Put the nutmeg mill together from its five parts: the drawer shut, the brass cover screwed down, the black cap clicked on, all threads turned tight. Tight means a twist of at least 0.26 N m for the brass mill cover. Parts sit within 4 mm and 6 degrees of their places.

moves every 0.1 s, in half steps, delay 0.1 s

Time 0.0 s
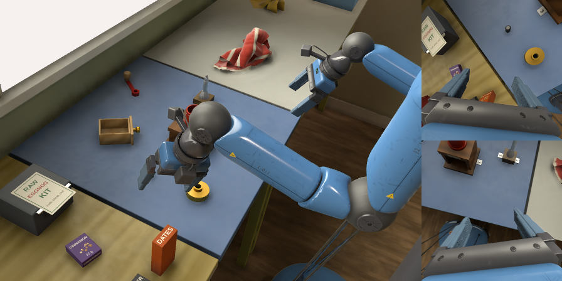C540 R578671499453587517504483598094e676632454 L494672408468593519592526528094e587639377

hold
B502500505
B509501519
B517501537
B523502551
B527503559
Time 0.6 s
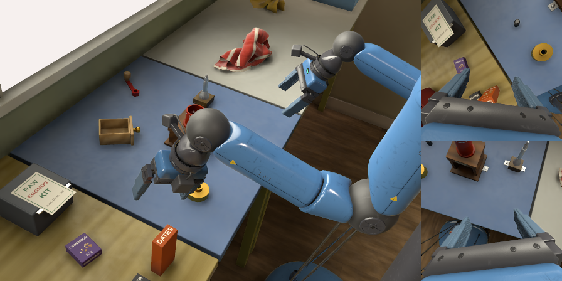C540 R567671497452586513497483598094e670632458 L491671399466593516590527536094e586639376

B529503562
B528503559
B523502551
B515501537
B507501519
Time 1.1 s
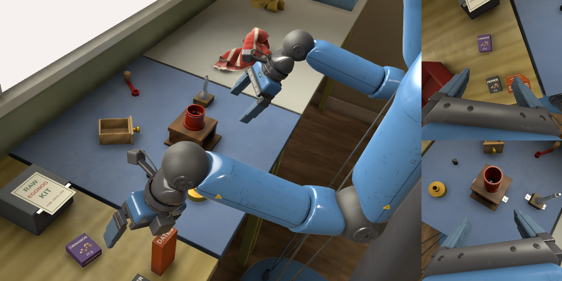C540 R537672486451587503477483596094e645632469 L482672375464593509581526553094e581639371

hold
hold
hold
hold
hold
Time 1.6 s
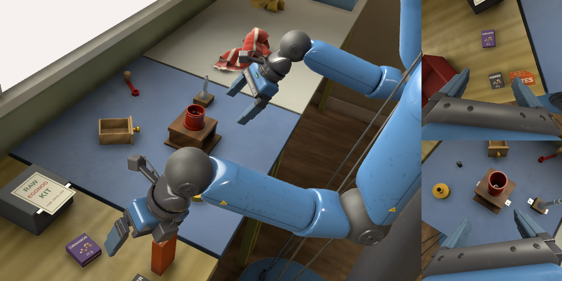C540 R535671483450587502474483595094e642632470 L483672371463593508579526555094e581639370

hold
hold
hold
R503498501500500500460
R495498504498500501460
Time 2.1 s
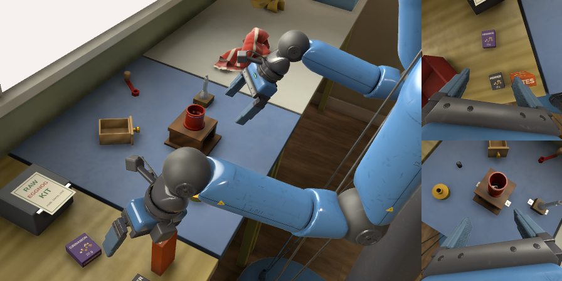C540 R534671483450587502474483595094e641632470 L482672371464593508579526556094e581639370

R485498510499500503460
R466498524497500503500
R449498539494502507461
R435496555491502510500
R430494570489500511500
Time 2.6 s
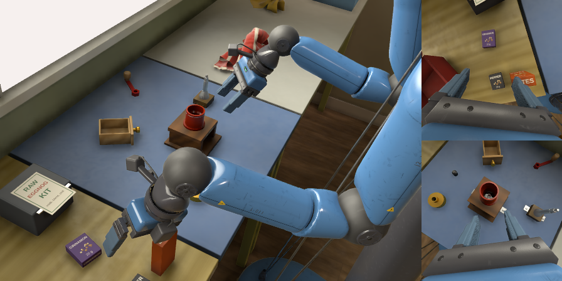C540 R525671490447585499475486596049e634635468 L482672371463593508579526556094e581639370

R435494581487500511500
R446494587488500513500
R466492595490500513500
R485494600489502511500
R503498597489502511500
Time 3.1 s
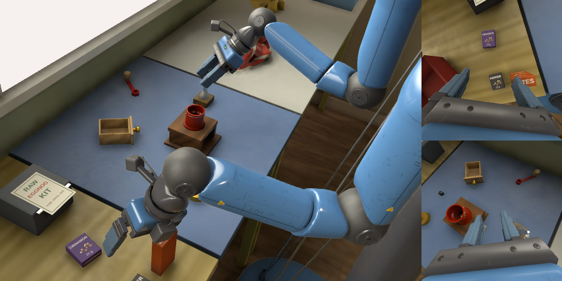C540 R511669514438577489476494597040e612639472 L482672371464593508579526556094e581639370

R516502590492500512500
R516512569493500509500
R508520544496500506500
R504516522499500503500
R501508508
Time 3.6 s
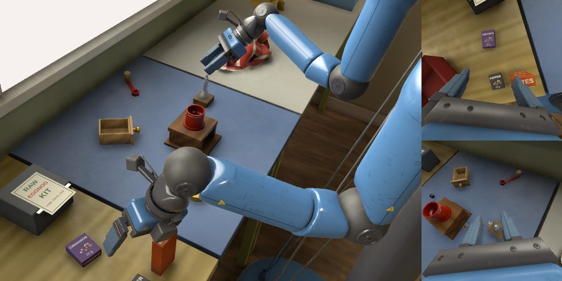C540 R514672533432571483476500597040e603639480 L482672371463593508579526555094e581639370

R500504500500500500500
hold
hold
hold
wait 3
R502508499
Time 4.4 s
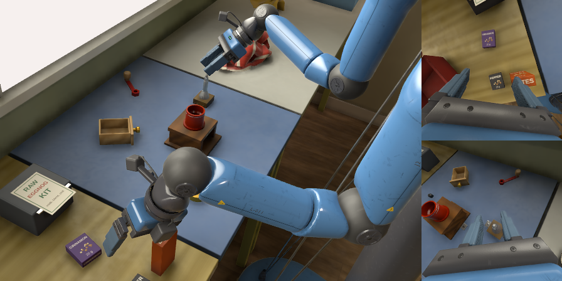C540 R514673534431571483476500597040e603639480 L482672371463593508579526555094e581639370

R503516501
R503530501
R501542502
R501544502
R501540502500502500460
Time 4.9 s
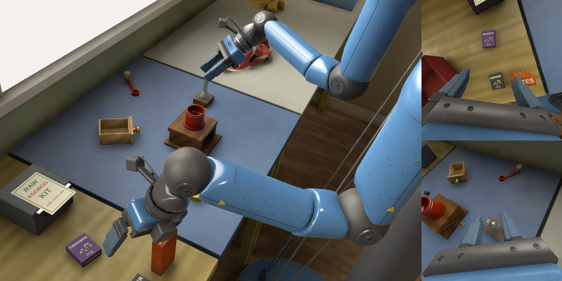C540 R514680534431571483476500597040e603639480 L482672371463593508579526556094e581639370

R500526500
R501512497
R500504500
hold
hold
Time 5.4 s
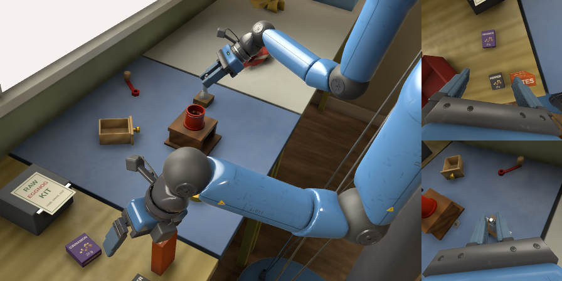C540 R514686534431571484477500597015e603639480 L482672371463593508579526556094e581639370

R500492500
R500480500
R500460496
R499440485
R493434455
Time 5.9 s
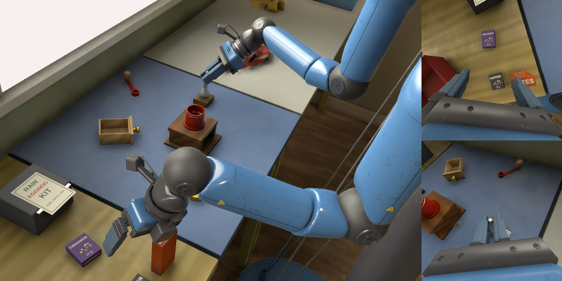C540 R514682534431571484477500597014e603639480 L482672371464593508579526555094e581639370

R489436427
R489444410
R486452403
R485456401
R486458403
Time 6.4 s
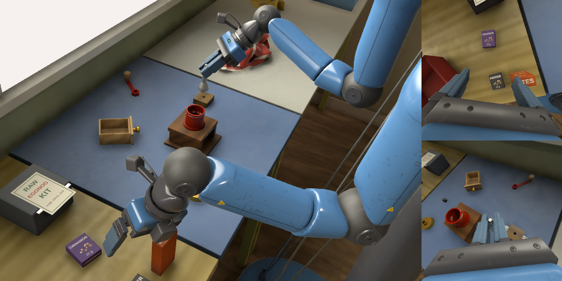C540 R511666514431571484477500597014e611639472 L482672371464593508579526556094e581639370

R486462403
R486468407
R488480425
R492494447
R497504471
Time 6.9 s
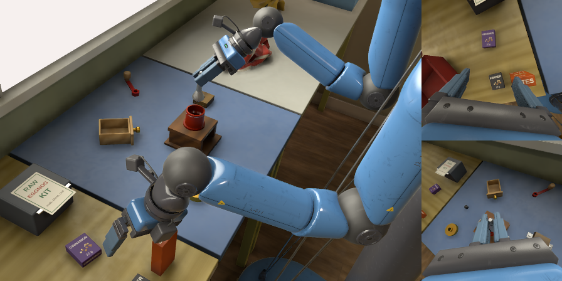C540 R507657489431571484477500597014e619638471 L482672371463593508579526556094e581639370

R498506490
hold
R500500500
hold
hold
hold
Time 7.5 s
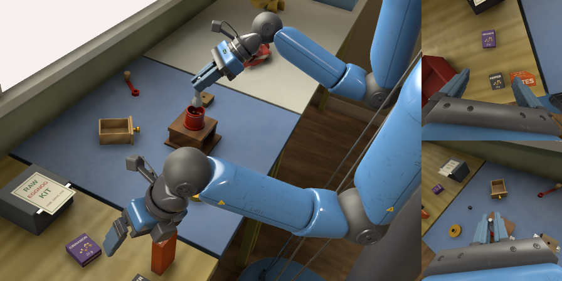C540 R507658485431571484477500597014e621638471 L482672371464593508579526556094e581639370

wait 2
R501504502
R501514502
R500536500
R500552500
R502550499
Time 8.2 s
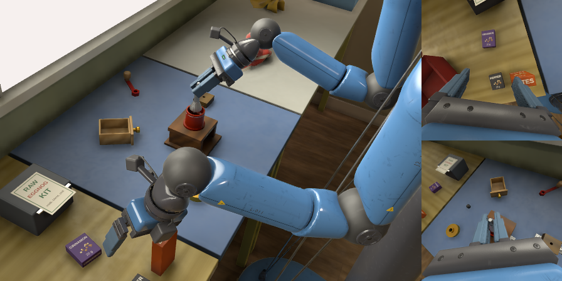C540 R507664485431571484477500597014e621638471 L482672371464593508579526556094e581639370

R502540499
R502530499
R502522499
R503514501
R501508502
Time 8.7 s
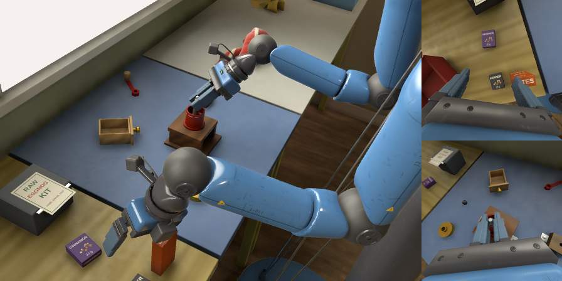C540 R507673485431571484477500597014e623638470 L482672371464593508579526556094e581639370

R500504500
hold
hold
R500502500500498500513
hold
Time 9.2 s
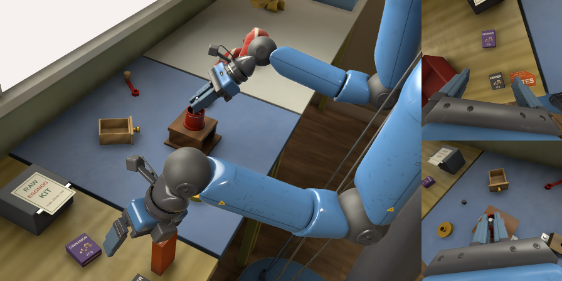C540 R507674485431570484477500597014e623638470 L482672371463593508579526556094e581639370

hold
hold
hold
hold
hold
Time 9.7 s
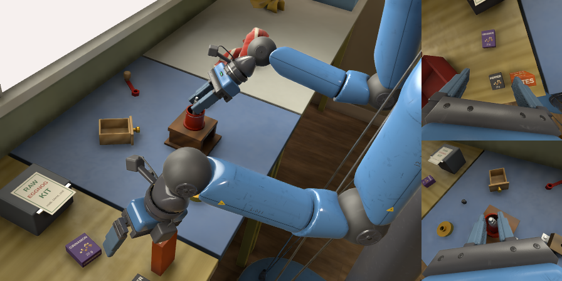C540 R507674485431570483476500597027e623638470 L482672371464593508579526556094e581639370

hold
hold
R500492500500500500515
R500482500
R501462502
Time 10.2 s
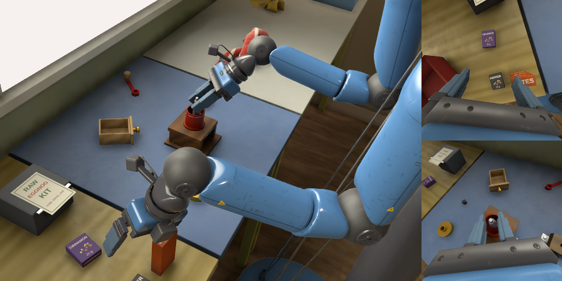C540 R507673485431570483476500597027e623638470 L482672371463593508579526556094e581639370

R496448501499502498500
R470458501502502493500
R440480500503502486500
R421516501504502483500
R417546502504502483500
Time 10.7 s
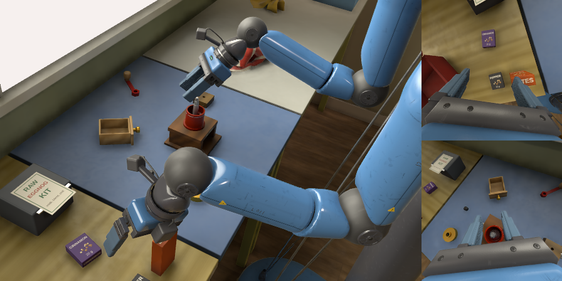C540 R498664485436575485477500597042e613639474 L483672371463593508579526556094e581639370

R417560502504502481500
R419562501504502483500
R425562501502502484500
R436560501503502486500
R453552501502502489500
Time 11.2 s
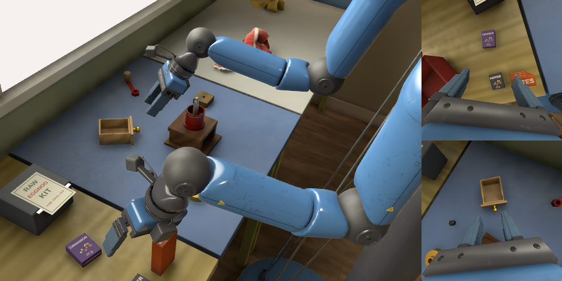C540 R477680485448585489479500598042e587637479 L482672371463593508579526556094e581639370

R472542500501502491500
R487526501502500495500
R496512501
hold
hold
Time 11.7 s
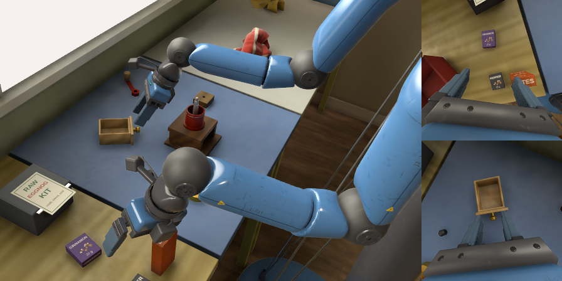C540 R470690485454588490480500598042e576634480 L482672371464593508579526556094e581639370

R502500499
hold
hold
hold
hold
R500506500
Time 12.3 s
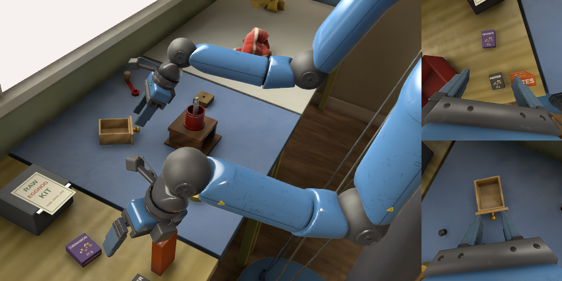C540 R470690485454588491480500598042e576634480 L482672371464593508579526556094e581639370

R500516500
R500530500
R500542500
R500544500
R502538499500502500460
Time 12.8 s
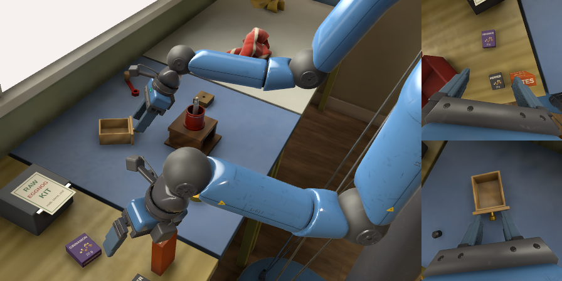C540 R470695485454588491480500598042e575634480 L482672371463593508579526556094e581639370

R502524499500502500460
R500512500500500500460
R500504500500500500462
hold
hold
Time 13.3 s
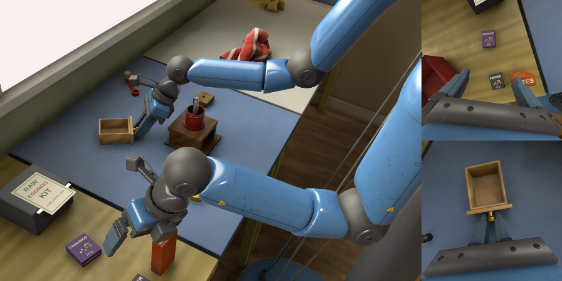C540 R470702485454588491480500598017e574633480 L482672371463593508579526556094e581639370

hold
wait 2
R500490500
R500482500500496500500
R501472497500484500500
R503466497499472503500
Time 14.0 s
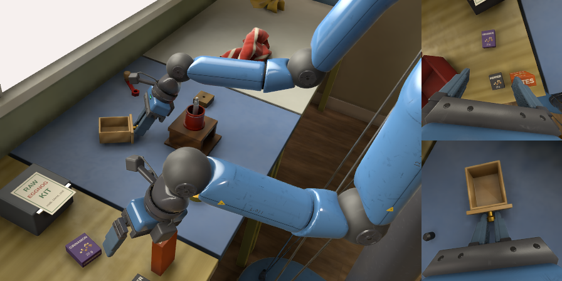C540 R470700485455589490478500597016e574633480 L482672371464593508579526556094e581639370

R503468497499466503500
R502472495500462500500
R502470495500462500500
R504470494500462500500
R508472493500462500500
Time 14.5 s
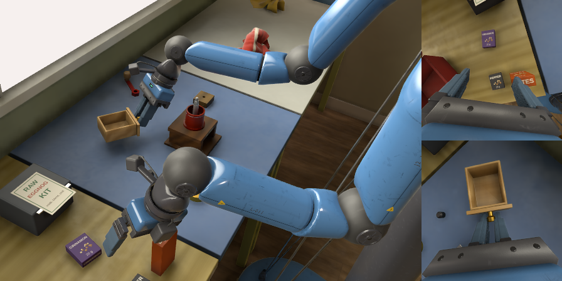C540 R471691484460588475446500584016e573633482 L482672371464593508579526556094e581639370

R508472493500464500500
R510472492500464500500
R512472491500462500500
R511474489500462500500
R513476489498464501500
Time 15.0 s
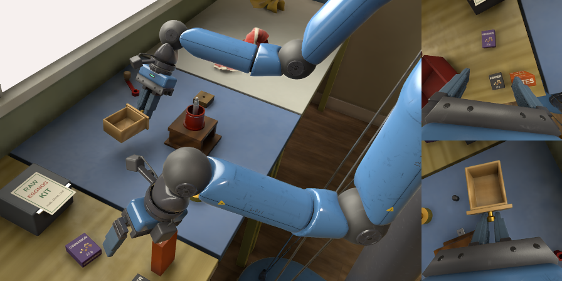C540 R473684482472588463420499559016e568630485 L482672371463593508579526556094e581639370

R515476490500464500500
R517476489500462500500
R518476486499462498500
R518478486499462498500
R520482484500462500500
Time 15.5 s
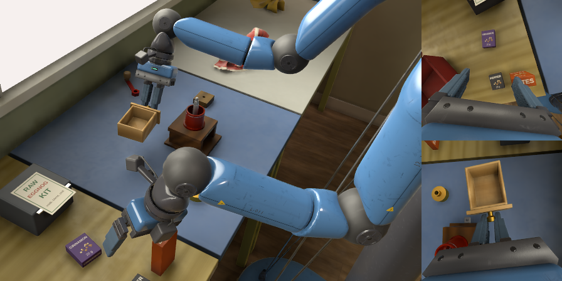C540 R477678479486588455405500530016e564628486 L482672371464593508579526556094e581639370

R521484483498464501500
R521484483498464501500
R524486484500462500500
R524490484501462502500
R522492485502464506500
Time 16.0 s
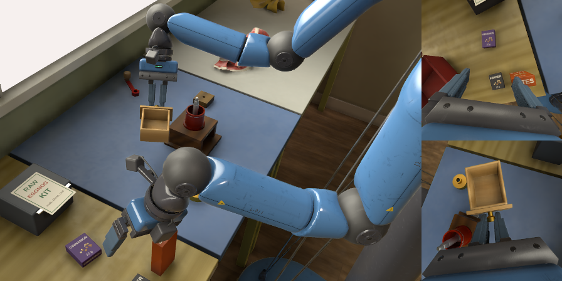C540 R483674474502588453400500494016e560626485 L482672371464593508579526556094e581639370

R520494484504466511500
R520496484505468518500
R518498486505470519500
R518498486505470518500
R518498486505468518500
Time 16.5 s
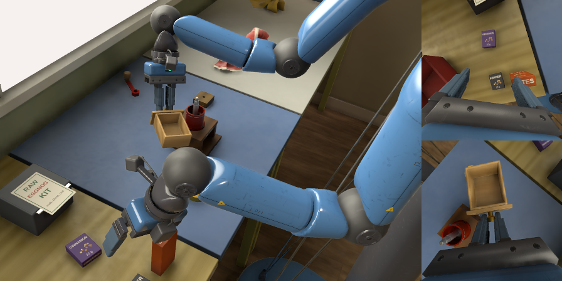C540 R489673470505591459409487460016e564629482 L482672371464593508579526556094e581639370

R518500486506468517500
R518500486508468516500
R519500488508468516500
R519500488508468516500
R521500488510468515500
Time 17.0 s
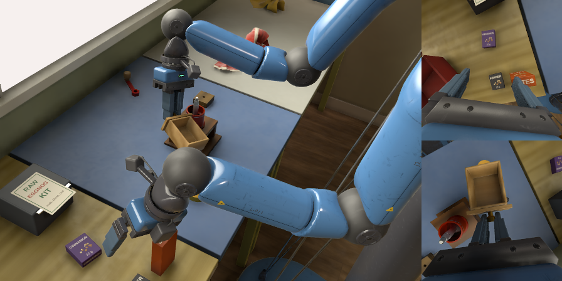C540 R494673466502595467429478433016e571632479 L482672371464593508579526556094e581639370

R521500488511466513500
R521500488511466513500
R522500489511468511500
R524500489511468511500
R524500491511466511500
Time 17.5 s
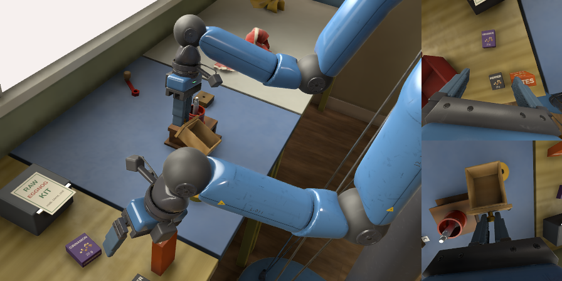C540 R500673463498598478458479412016e578635476 L482672371464593508579526556094e581639370

R524500491513466510500
R525500493514466509500
R525500493514466508500
R525500493513466506500
R526500494513466506500
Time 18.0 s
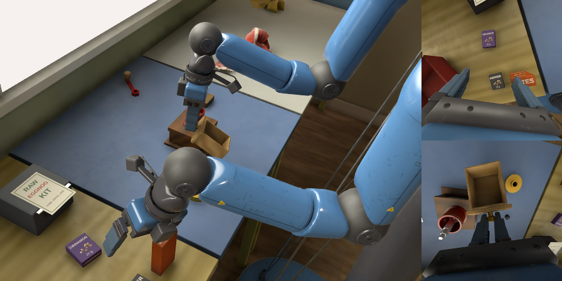C540 R507673461494599489491489401016e586637474 L482672371464593508579526556094e581639370

R528498496513466506500
R528498496515466505500
R527500498515468505500
R527500498514466503500
R527500498514466503500
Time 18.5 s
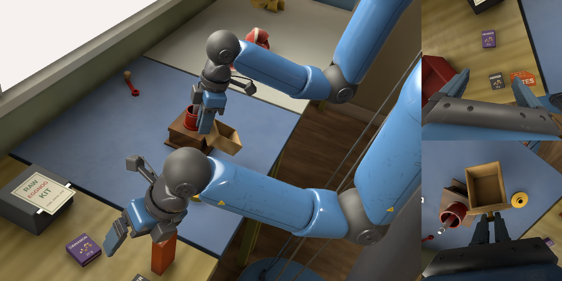C540 R514673460491600500520502402016e594638473 L482672371464593508579526556094e581639370

R530500499515466501500
R528498500515466501500
R528498500515466501500
R529500502515466501500
R527500503516466498500
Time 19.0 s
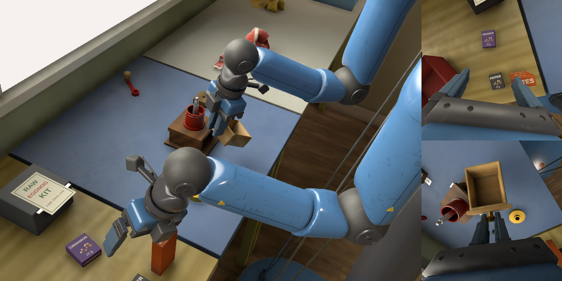C540 R522673460487598512554517418016e602639474 L482672371464593508579526556094e581639370

R527498504516466496500
R527498504516466496500
R527500504516468496500
R527500504516468496500
R527500504515466494500
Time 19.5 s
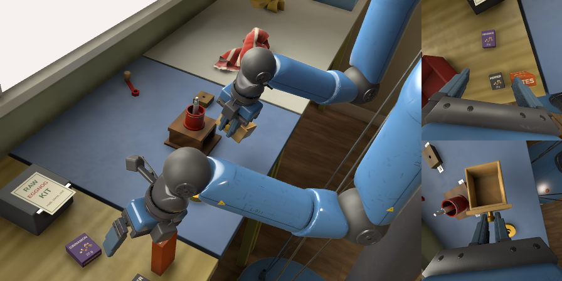C540 R529673461485597521576525440016e609639477 L482672371464593508579526556094e581639370

R525502503515466494500
R526502505514466492500
R526502505514466492500
R525506503513468491500
R525506503515468490500
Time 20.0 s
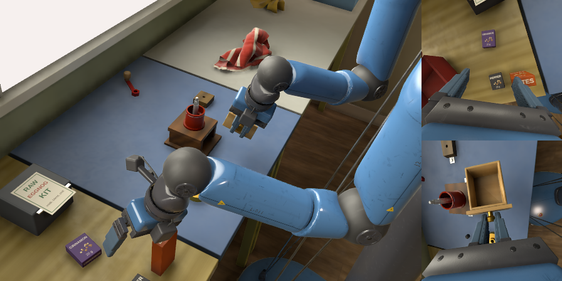C540 R537674462482594530593526475016e615639480 L482672371464593508579526556094e581639370

R525508503515468490500
R523508504515468490500
R521510505515468488500
R521512505514468486500
R519512504514468486500
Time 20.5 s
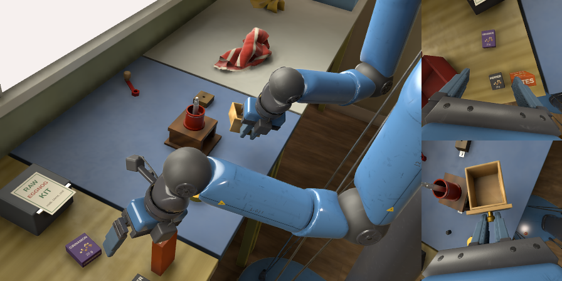C540 R543676463481591537598516509016e619638484 L482672371463593508579526556094e581639370

R519514504514468486500
R516516502513468484500
R513516501511472485500
R509508501507484491500
R503502501
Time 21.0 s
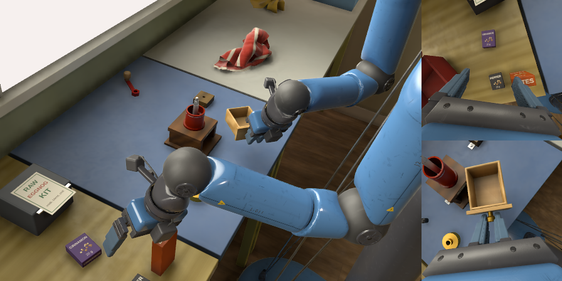C540 R548680464482589543593500537016e621637487 L482672371463593508579526556094e581639370

R500500500500498500500
hold
R500500500501498502500
R504508499501484502500
R506520500500470500500
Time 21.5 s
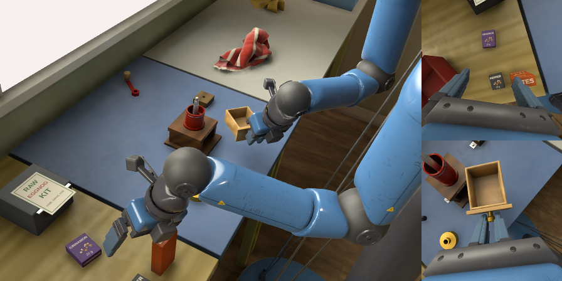C540 R548681464481588543591500541016e621637487 L482672371464593508579526556094e581639370

R506526500500464500500
R506526498500462500500
R503526497500462500500
R501526497500462500500
R501524497501464502500
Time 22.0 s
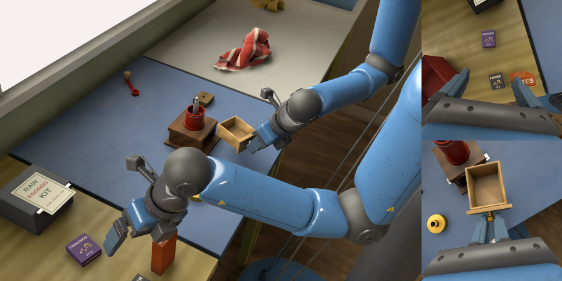C540 R549688463468588533571500570016e628635494 L482672371463593508579526556094e581639370

R499522498499468503500
R499514498498478501500
R502508499500490500500
R499502498
hold
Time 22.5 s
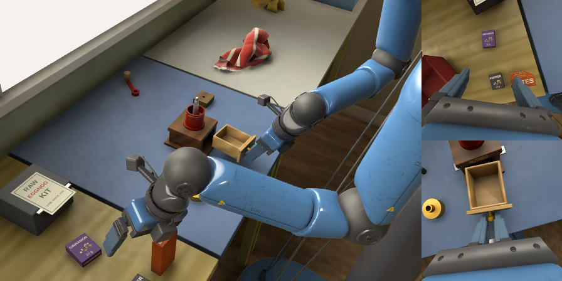C540 R549693463461588526555500584016e634632498 L482672371463593508579526556094e581639370

R500498500500500500500
hold
hold
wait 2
R498506501
R494514502
